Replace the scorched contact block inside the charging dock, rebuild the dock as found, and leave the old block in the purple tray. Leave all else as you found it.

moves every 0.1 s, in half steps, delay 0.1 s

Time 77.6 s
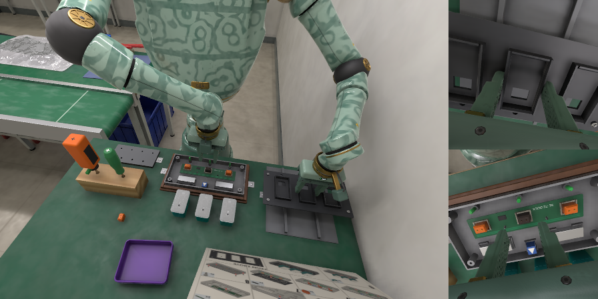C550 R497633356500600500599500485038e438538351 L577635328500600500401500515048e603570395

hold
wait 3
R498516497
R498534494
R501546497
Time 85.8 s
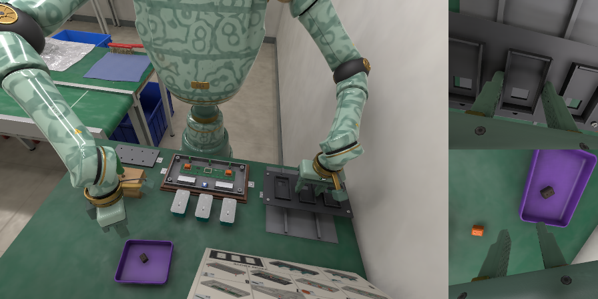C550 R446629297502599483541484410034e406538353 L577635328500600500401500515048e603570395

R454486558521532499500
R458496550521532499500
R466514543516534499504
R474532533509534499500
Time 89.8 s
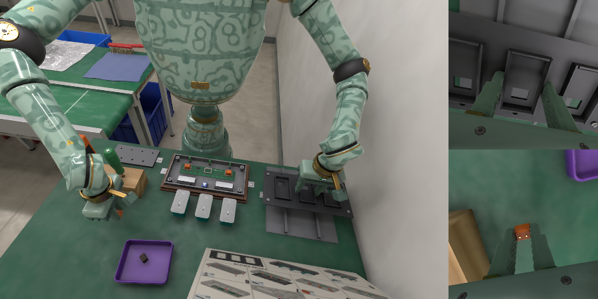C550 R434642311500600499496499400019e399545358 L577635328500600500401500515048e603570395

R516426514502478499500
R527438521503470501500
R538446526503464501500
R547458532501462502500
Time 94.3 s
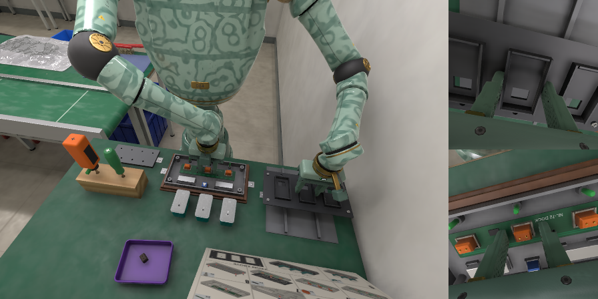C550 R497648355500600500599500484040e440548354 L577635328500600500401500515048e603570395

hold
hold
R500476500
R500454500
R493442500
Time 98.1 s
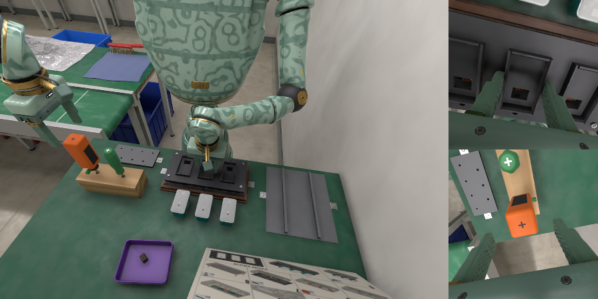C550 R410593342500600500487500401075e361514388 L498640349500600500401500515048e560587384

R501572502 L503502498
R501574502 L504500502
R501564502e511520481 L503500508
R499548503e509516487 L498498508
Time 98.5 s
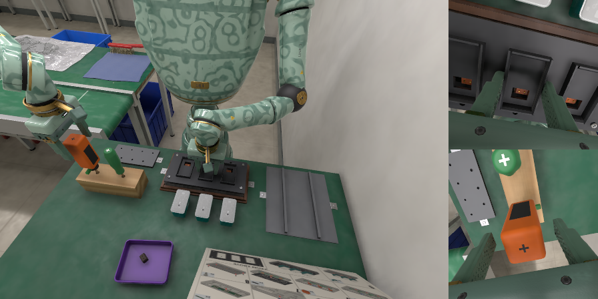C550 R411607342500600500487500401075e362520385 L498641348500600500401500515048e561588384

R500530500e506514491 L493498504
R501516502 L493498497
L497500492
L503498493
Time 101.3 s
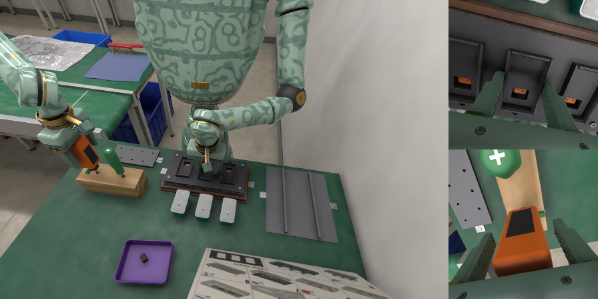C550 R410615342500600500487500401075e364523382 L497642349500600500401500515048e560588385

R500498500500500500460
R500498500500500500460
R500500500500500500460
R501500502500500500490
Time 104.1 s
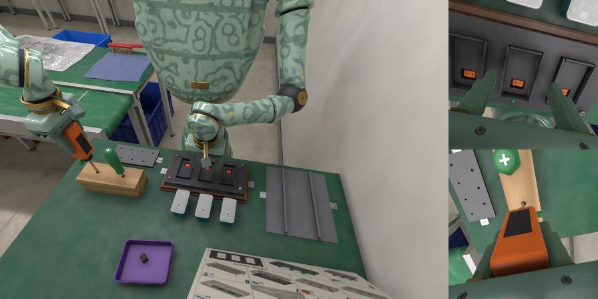C550 R410601342500600500487500401042e362518386 L496634348498600500401498515066e560587383

R515450512500496500500 L486480500512510530492
R525472520500486500500 L486480500513510535500
R532488532500476500500 L485478498512510533493
R540496541500470500500 L485478498512510533500e509504511
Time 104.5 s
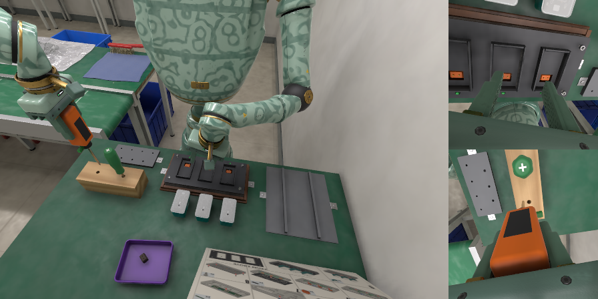C550 R414593346500600500494500400042e361514388 L493630348477597510405475521043e564586383

R547502544500466500500 L483476499512512533493e505506511
R553504542500464500500 L483474499512512533500
R557504537500464500500 L483474496512510533492
R560504528500464500500e536492453 L483472496513510532500
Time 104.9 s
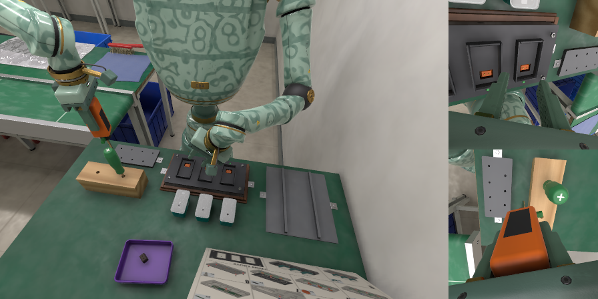C550 R425594355500600499520499402042e363513385 L489624347456587521417451526028e566587385

R564504518502464499500e544490446 L482472497514510534493
R566504507502464499500e549492443 L482470497513510535500
R569502501502464499500 L483470499512510533493
R572502494499464498500 L485470498512510533500
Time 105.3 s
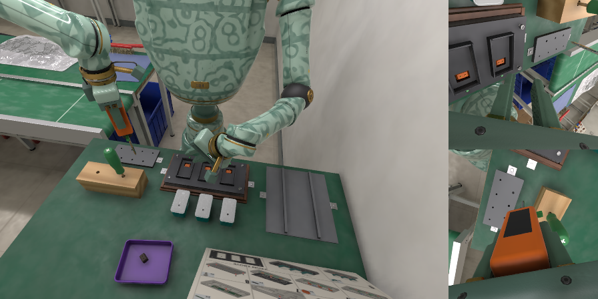C550 R438595358499600500546500411042e372512373 L485618347438571533434430526014e565587385

R573502491499464498500 L485470498512512533494
R575502490500464500500 L485468498512512533500
R573502491500464500500 L486470497513510532493
R573502491499464498500 L485470498513510532500
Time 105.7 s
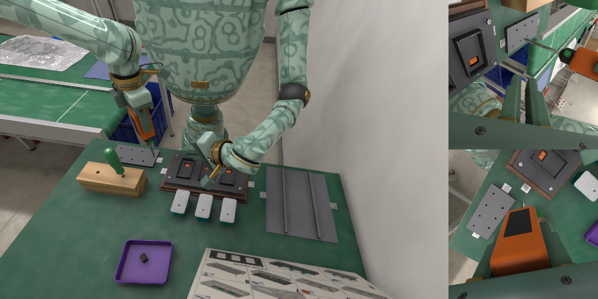C550 R454596356499600500568501427042e387512361 L482612346426551545455414524000e562586383

R566500491499468498500 L490476499508508523500
R552500495500474500500 L496488500
R534500497500482500500 L498496501501500502500
R516498499
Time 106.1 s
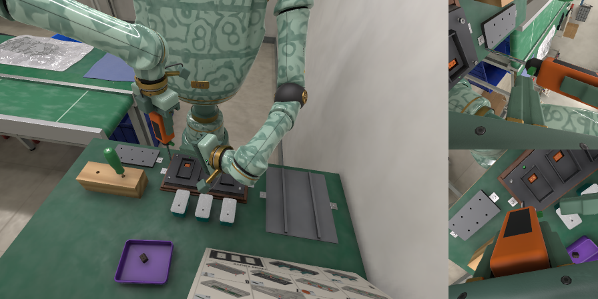C550 R467597354499600500583501444042e401512354 L480608346423538551469407521000e558585381

L499500503500500500500
hold
R498498501
hold
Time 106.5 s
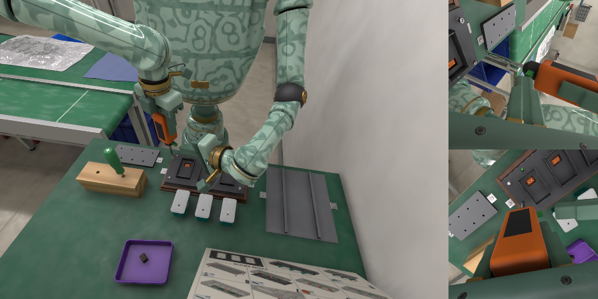C550 R468597354500600500584500445042e403512353 L480608346423538551469407521000e558585381

L500500500
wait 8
L501500502
hold
hold
hold
L488502508
L478502514
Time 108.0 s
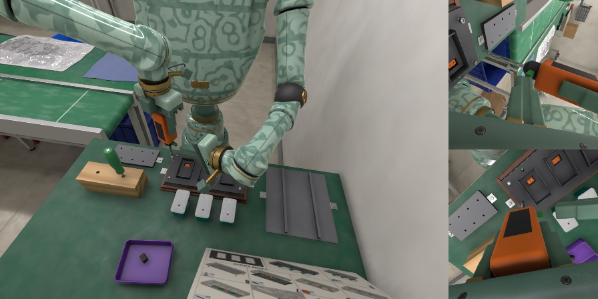C550 R468597354500600500584500445042e403512353 L480608346423538551469407521000e558585381

L476500515
L481498512e487510506
L481498512
L483498511
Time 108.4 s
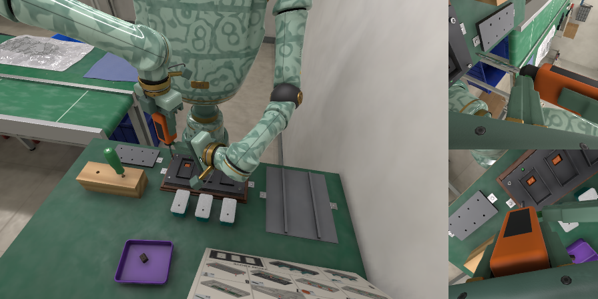C550 R468597354499600500583501445042e403512353 L475608349423538551468407521000e556587383

L489498509
hold
R502498499499500498500
R502498499
L502500499
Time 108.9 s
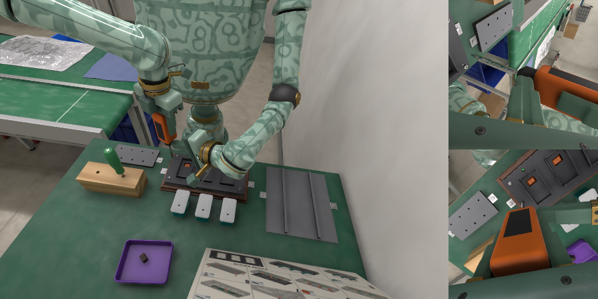C550 R468597354500600500584501445042e403512353 L474608350423538551468407521000e555588383

L517500489
L540500477500500500510
L563502462500498496506
R500496500500502500500 L580506451497498488503
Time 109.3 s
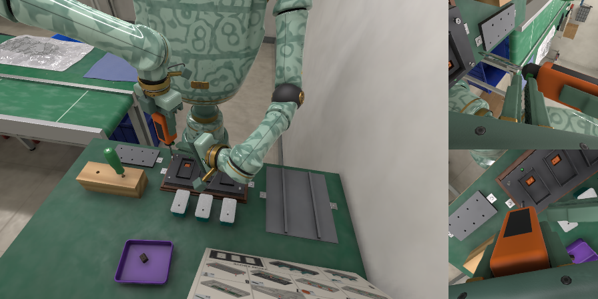C550 R468597354500600500584500445042e402512353 L479609346423538551468408521010e557587382

R497496492500516500500 L590510447492494479500
R495498484500530500500 L591514449489490471508
R494498480500534500500 L591514449488490467500e545476485
R496496479500534500500 L591514449487490465506e539476487
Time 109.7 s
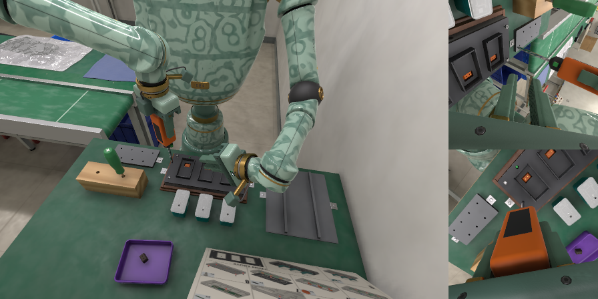C550 R467597352500600500575500433042e401513354 L499611335428554543452416524016e567581377

R494496480500536500500 L594516447487488465500
R494498480500536500500 L595514449487488465507
R494498480497536499500 L595514449487490465500
R495496482497536499500 L594514450486490466507
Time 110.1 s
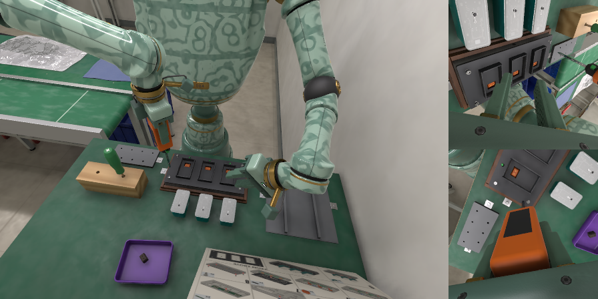C550 R466597347500600500554500416042e400515354 L519614323441574531430433526029e576575374

R495496482500536500500 L595514449485490465500
R495498482500532500500 L594512450486490464507
R497498488500518500500 L595510449487488465500e509480487
R500498496500506500500 L597510448487488465507
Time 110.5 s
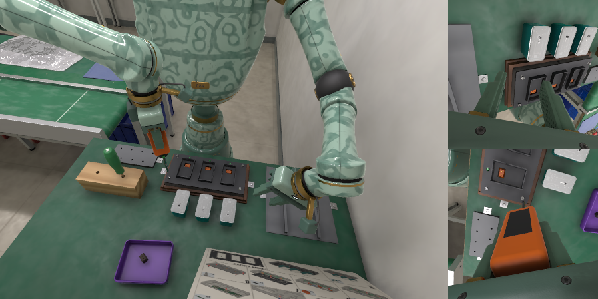C550 R465597343500600500532500405042e399516354 L540617311460590519414456525043e581569371

L595512451487490465500
L596510450485490465506
L595510449485490465500
L589508453487490468503
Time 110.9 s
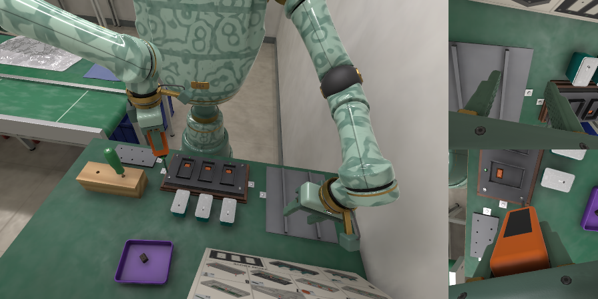C550 R465597342500600500531500405042e399517354 L561619300483598507404482520056e582564368

L571506462490492473500
L549504473493494481500
L525502487495498489500
hold
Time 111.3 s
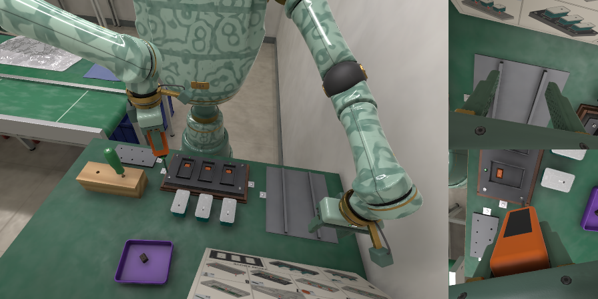C550 R465597342500600500531500405042e399517354 L575620292499600501401499515059e581560364

hold
hold
R499516506
R496536509
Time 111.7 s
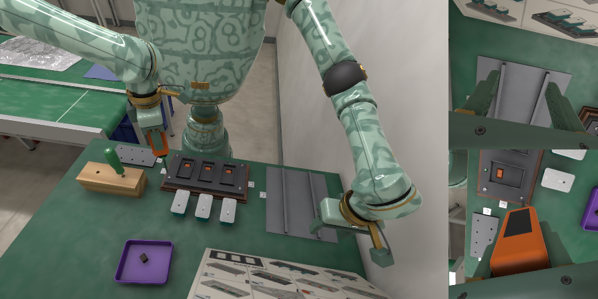C550 R465597342500600500531500405042e399517354 L575620292500600500401500515059e581560364

R497538507
R499528506
R499520503
R499518503 L501498502
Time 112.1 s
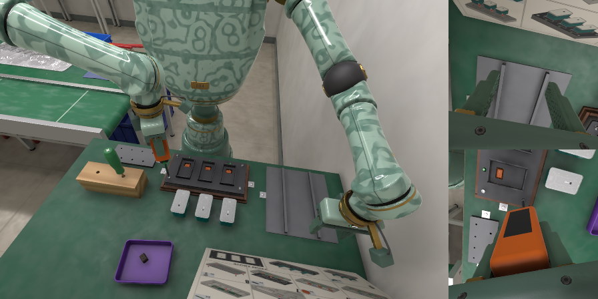C550 R465605344500600500531500405042e399521354 L575620292500600500401500515059e581560364

R499512503
hold
hold
hold
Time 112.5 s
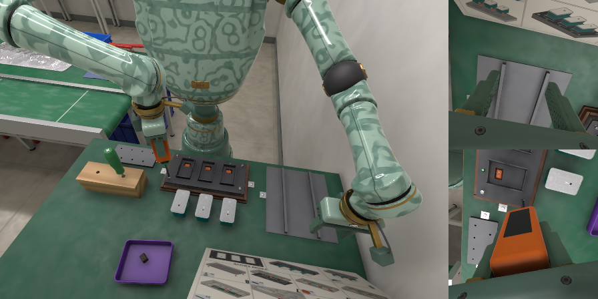C550 R465606344500600499531499405042e400522354 L575620293500600500401500515059e581560364

hold
hold
hold
R498512501
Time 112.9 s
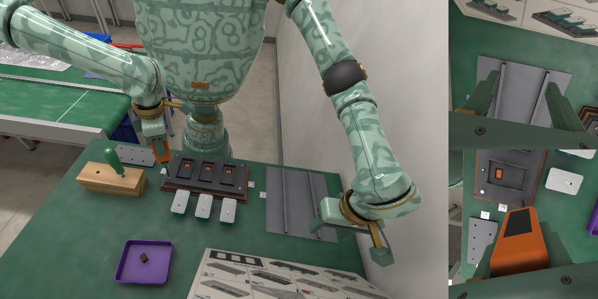C550 R465606344500600499531499405042e400522354 L575620293500600500401500515059e581560364

hold
hold
hold
R498512501
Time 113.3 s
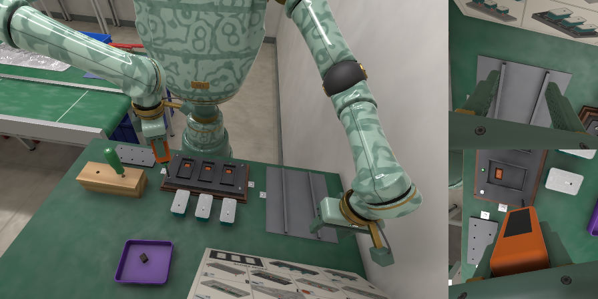C550 R465606344500600499531500405042e400522354 L575620293500600500401500515059e581560364

hold
hold
hold
hold
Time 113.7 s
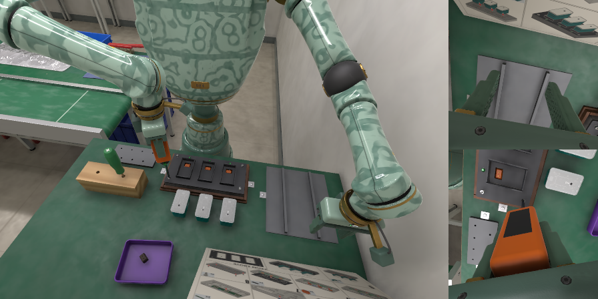C550 R465606344500600500531500405042e400522354 L575620293500600500401500515059e581560364

hold
hold
hold
R499510503
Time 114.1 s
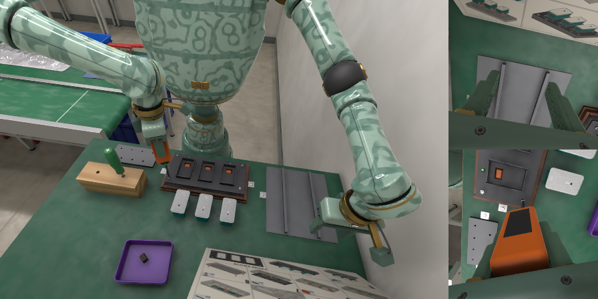C550 R465606343500600500531500405042e400522354 L575620293500600500401500515059e581560364

hold
R498510501
hold
R498510501
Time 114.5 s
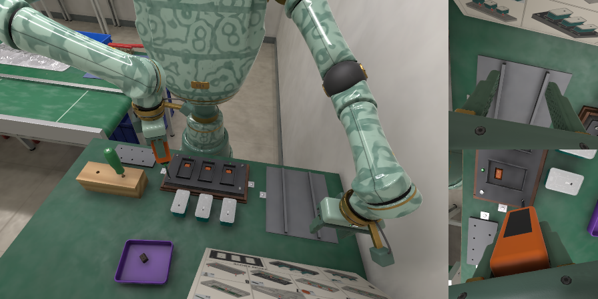C550 R465606343500600500531500405042e400523354 L575620293500600500401500515059e581560364

hold
R497510502
R497512502
hold
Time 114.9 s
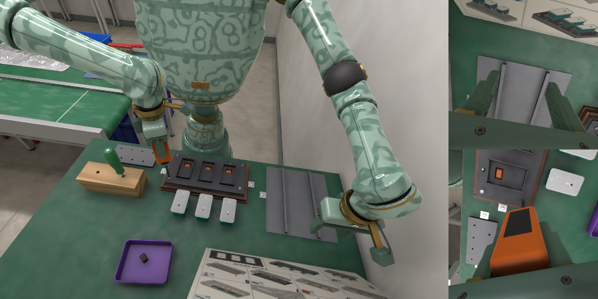C550 R465607343500600500532500405042e400523354 L575620293500600500401500515059e581560364

R497512502
hold
hold
hold
hold
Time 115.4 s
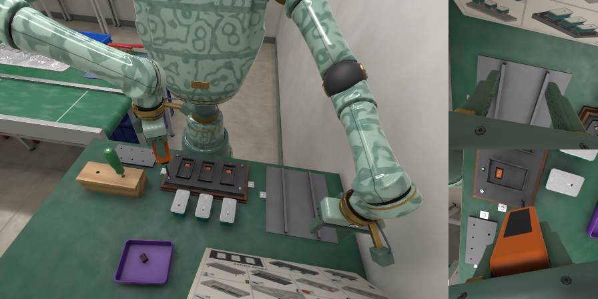C550 R465607344500600499533499406042e400522354 L575620293500600500401500515059e581560364

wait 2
R498512501500502500500
R498506501500498500500
R498498501500492500500
R498488501500492500500
R501476502
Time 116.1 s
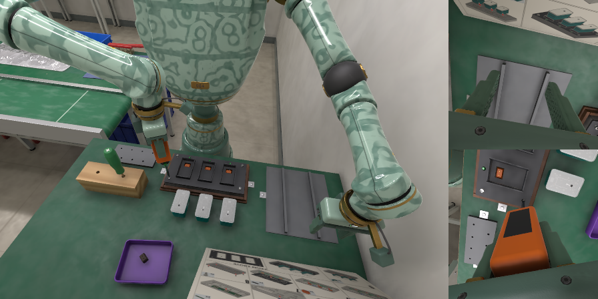C550 R465607344500600499535499406042e400522354 L575620292500600500401500515059e581560364

R514466500
R534466497
R561474492500502500500
R583484489
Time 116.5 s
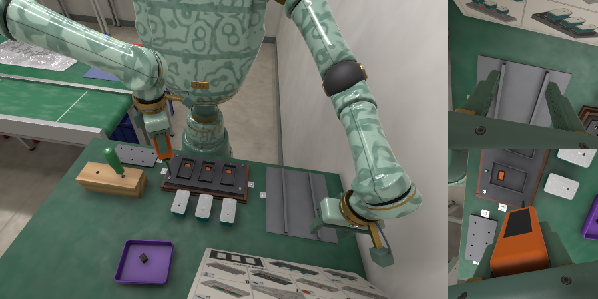C550 R468601343500600499537499407042e402519353 L575620292500600500401500515059e581560364

R595492489500502500500
R598496490499504498500
R598498490
R597498488499502498500
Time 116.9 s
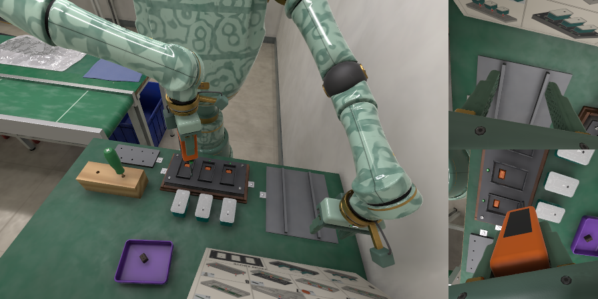C550 R488599341500600500534500406042e420520349 L575620292500600500401500515059e581560364

R597496488499502498500
R598496487497504499500
R593496490
R585496491499502498500
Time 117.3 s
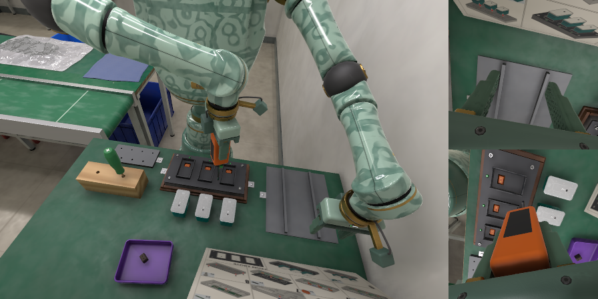C550 R509599338500600500532500405042e441523349 L575620292500600500401500515059e581560364

R566496491499502498500
R543498494
R522498498
hold
